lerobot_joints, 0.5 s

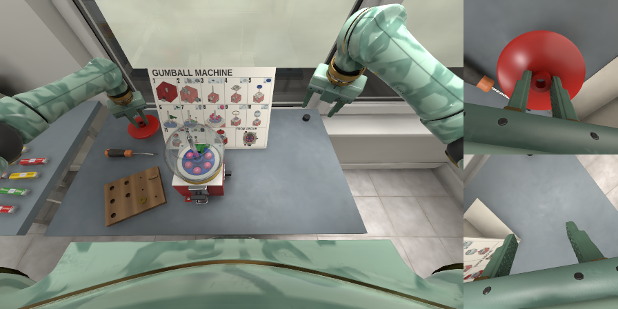R joints 74 47 -55 109 118 -139 -46, 517 -267 221, 18 -9 -98, -51 -86 -1, 69. L joints 79 44 -77 66 107 -99 -99, 587 364 78, 0 1 -100, 49 -87 -1, 27. Torso joints 279. Base. Head 0 60. Camera 158 -1 557, 50 0 -86, -1 -100 0
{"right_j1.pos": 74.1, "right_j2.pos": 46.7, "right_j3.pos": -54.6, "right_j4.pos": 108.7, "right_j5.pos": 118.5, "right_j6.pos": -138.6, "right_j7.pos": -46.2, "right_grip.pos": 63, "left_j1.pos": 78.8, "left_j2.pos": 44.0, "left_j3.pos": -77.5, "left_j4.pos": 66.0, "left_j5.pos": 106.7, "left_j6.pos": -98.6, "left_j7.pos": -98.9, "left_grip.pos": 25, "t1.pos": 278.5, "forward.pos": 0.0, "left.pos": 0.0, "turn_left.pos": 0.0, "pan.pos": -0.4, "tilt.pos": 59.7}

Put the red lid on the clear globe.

{"right_j1.pos": 74.0, "right_j2.pos": 46.7, "right_j3.pos": -54.5, "right_j4.pos": 108.7, "right_j5.pos": 118.4, "right_j6.pos": -138.6, "right_j7.pos": -46.2, "right_grip.pos": 63, "left_j1.pos": 88.3, "left_j2.pos": 56.0, "left_j3.pos": -78.9, "left_j4.pos": 93.2, "left_j5.pos": 120.6, "left_j6.pos": -113.0, "left_j7.pos": -76.9, "left_grip.pos": 15, "t1.pos": 278.6, "forward.pos": 0.1, "left.pos": 0.0, "turn_left.pos": 0.0, "pan.pos": -0.4, "tilt.pos": 59.7}
